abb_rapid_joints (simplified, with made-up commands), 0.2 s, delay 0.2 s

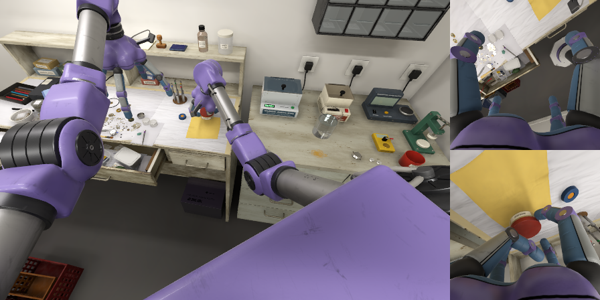R joints 39 2 71 33 -109 44, 777 -296 52, 35 -7 -94, 92 -17 35, 15, tips 0 35 122, 40 0 179, 0 69 179, -40 0 180. L joints 78 -23 32 52 -144 143, 737 -32 272, 0 0 -100, -43 -90 0, 195, tips 0 110 179, 110 0 179, 0 -110 179, -110 0 179. Camera 87 -35 674, 56 -29 -78, -46 -89 0
T_ROB_R: MoveAbsJ [38.8,2.2,71.0,33.2,-108.9,43.9], v10, fine, tool0;
T_ROB_R: g_MoveTo 15.3;
T_ROB_R: Set_thumb [0.0,34.6,121.8];
T_ROB_R: Set_index [39.9,0.0,179.3];
T_ROB_R: Set_middle [0.0,69.4,179.2];
T_ROB_R: Set_ring [-40.5,-0.5,179.9];
T_ROB_L: MoveAbsJ [78.0,-23.5,31.9,52.2,-144.2,143.0], v10, fine, tool0;
T_ROB_L: g_MoveTo 195.4;
T_ROB_L: Set_thumb [0.0,109.8,178.8];
T_ROB_L: Set_index [109.9,0.0,178.8];
T_ROB_L: Set_middle [0.0,-109.9,178.8];
T_ROB_L: Set_ring [-109.9,0.0,178.8];

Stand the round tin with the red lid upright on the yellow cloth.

T_ROB_R: MoveAbsJ [36.5,0.5,72.0,31.1,-107.6,43.9], v80, fine, tool0;
T_ROB_R: Set_thumb [0.0,34.0,122.1];
T_ROB_R: Set_index [18.3,0.8,169.9];
T_ROB_R: Set_middle [0.0,69.8,179.2];
T_ROB_R: Set_ring [-17.8,-1.0,170.2];
T_ROB_L: MoveAbsJ [77.9,-23.5,32.1,52.2,-144.3,143.0], v10, fine, tool0;
